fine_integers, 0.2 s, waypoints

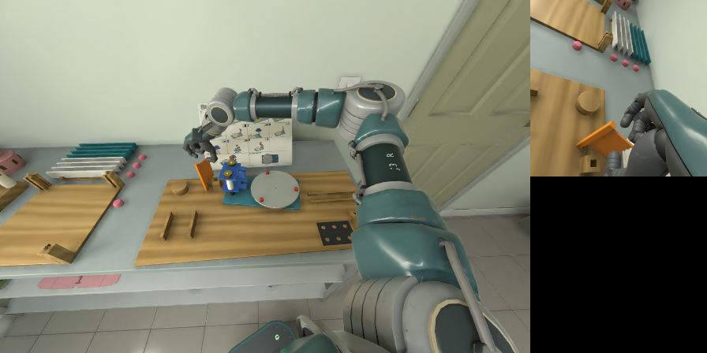R 620 -77 175, 1 2 -100, 76 65 2, 20, tips 17 23 107, 17 71 107, 6 44 74, -10 40 66, -21 39 59. Base. Head -29 46. Camera 125 -42 564, 61 -33 -72, -48 -88 0
62035,-7654,17497,13027,28526,342,1984,1686,2274,10674,1699,7139,10736,590,4377,7430,-988,3996,6594,-2107,3927,5937,0,0,0,-5009,8008

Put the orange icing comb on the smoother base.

63981,-5727,17329,14457,27724,462,1990,1610,2207,10612,1683,7197,10777,571,4381,7434,-994,3981,6589,-2077,3930,5947,-7,3,-6,-4990,8006
